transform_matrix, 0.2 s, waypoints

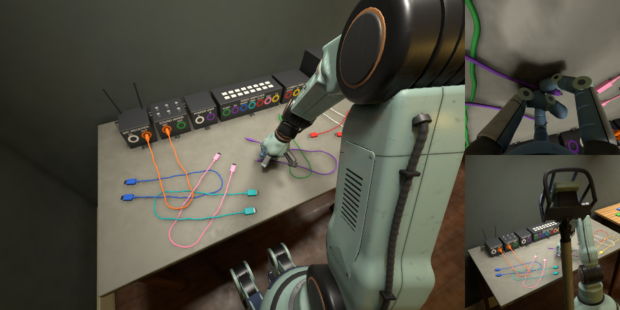R 383 -107 0, 11 21 -97, 45 86 24, 13, tips 0 28 101, 8 -1 130, -8 -1 129. Base. Camera 49 180 589, 56 -25 -79, -41 -91 0
matrix: -0.886 0.449 0.114 0.383 0.464 0.860 0.214 -0.107 -0.002 0.242 -0.970 0.000; gripper: 0.013; thumb: 0.000 0.028 0.101; index: 0.008 -0.001 0.130; middle: -0.008 -0.001 0.129
base: 0.000 0.000 0.000

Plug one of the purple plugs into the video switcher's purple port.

matrix: -0.886 0.449 0.115 0.383 0.464 0.860 0.213 -0.107 -0.003 0.242 -0.970 0.021; gripper: 0.012; thumb: 0.000 0.029 0.102; index: -0.007 -0.002 0.119; middle: 0.007 -0.002 0.119
